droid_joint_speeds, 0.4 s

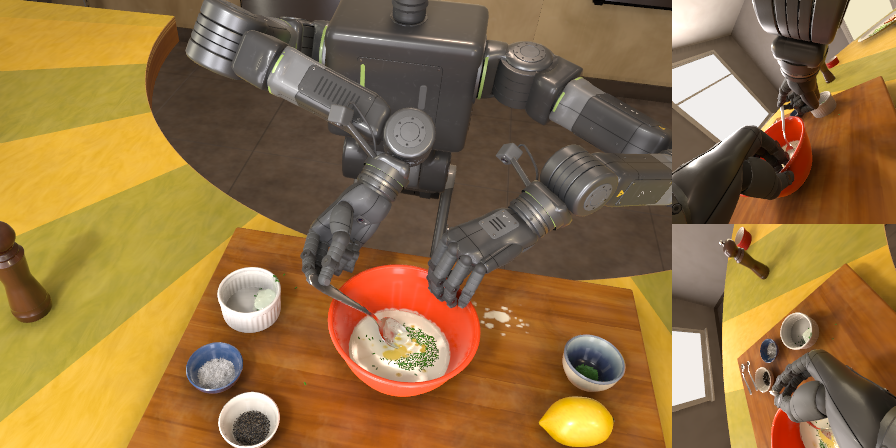R joints 123 4 -109 91 -112 93 57, 589 -14 169, 98 4 -20, -12 -68 -73, 0, tips 14 41 124, 25 53 125, 6 52 125, -10 43 56, -22 42 51. L joints 85 57 -64 108 92 -50 -2, 525 139 122, 23 -29 -93, -58 73 -37, 0, tips 15 -40 124, 21 -55 125, 4 -51 125, -12 -48 122, -26 -48 108. Torso joints 241. Camera 1064 116 720, -71 -17 -68, -24 97 1

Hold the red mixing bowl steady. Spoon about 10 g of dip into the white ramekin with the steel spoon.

[0.00, 0.00, 0.00, 0.00, 0.00, 0.00, 0.00, 1.00, 0.000, 0.000, 0.000, -0.004, -0.008, -0.005, 0.000, 0.000, 0.000, 0.000, 0.000, 0.000, 0.000, 0.000, 0.000, 0.00, 0.00, 0.00, 0.00, 0.00, 0.00, 0.00, 1.00, 0.000, 0.000, 0.000, 0.000, 0.000, 0.000, 0.000, 0.000, 0.000, 0.000, 0.000, 0.000, 0.000, 0.000, 0.000, 0.000]
